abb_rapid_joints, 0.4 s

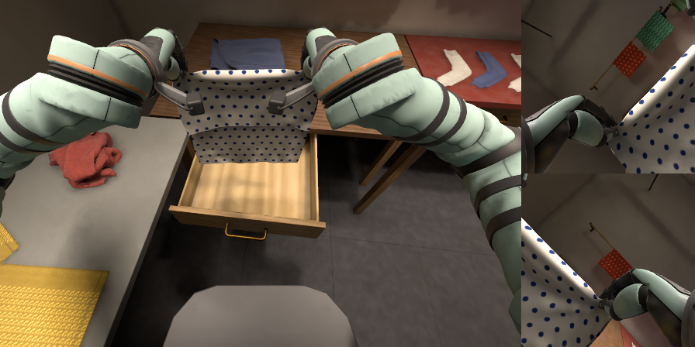R joints 72 40 -41 131 68 -138 119, 512 -83 1087, 53 0 -85, 85 0 53, 0, tips 14 40 102, 18 47 105, 5 45 104. L joints 67 52 -36 136 67 -126 112, 510 141 1087, 53 0 -85, -85 0 -53, 0, tips 15 -37 103, 19 -46 105, 7 -43 104. Torso joints 212. Base. Head 0 49. Camera 154 0 1319, 53 0 -85, 0 -100 0
T_ROB_R: MoveAbsJ [72.0,39.9,-40.7,131.5,67.8,-138.1,119.2], vmax, fine, tool0;
T_ROB_R: g_MoveTo 0.0;
T_ROB_R: Set_thumb [13.8,39.7,101.8];
T_ROB_R: Set_index [18.3,47.1,105.0];
T_ROB_R: Set_middle [4.7,45.4,104.3];
T_ROB_L: MoveAbsJ [67.0,52.4,-35.7,136.5,66.9,-126.2,112.2], vmax, fine, tool0;
T_ROB_L: g_MoveTo 0.0;
T_ROB_L: Set_thumb [14.5,-37.4,102.6];
T_ROB_L: Set_index [18.7,-46.4,105.3];
T_ROB_L: Set_middle [6.7,-42.9,104.0];
Set_torso [212.1];
Set_base [0.0,0.0,0.0];
Set_head [-0.1,48.6];

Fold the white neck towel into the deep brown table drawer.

T_ROB_R: MoveAbsJ [71.7,39.9,-41.0,131.7,67.2,-137.8,119.1], vmax, fine, tool0;
T_ROB_R: Set_thumb [17.7,65.5,85.4];
T_ROB_R: Set_index [16.0,24.4,92.7];
T_ROB_R: Set_middle [4.3,36.0,98.7];
T_ROB_L: MoveAbsJ [66.6,52.4,-36.0,136.5,66.2,-125.8,112.0], vmax, fine, tool0;
T_ROB_L: Set_thumb [17.6,-66.2,84.6];
T_ROB_L: Set_index [15.8,-23.6,93.0];
T_ROB_L: Set_middle [4.3,-34.1,99.1];
Set_base [-0.1,0.3,0.0];
Set_head [-0.1,48.5];
